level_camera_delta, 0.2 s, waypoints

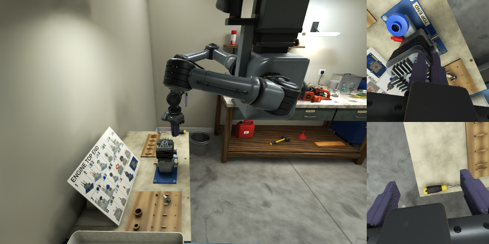R -33 470 1157, 0 97 -26, -100 0 1, 94. L -43 523 867, 0 100 0, 73 0 -69, 9. Base. Camera 772, 0 46 89, 100 0 0

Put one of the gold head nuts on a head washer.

R500500500 L484501505501504501497 B500500500
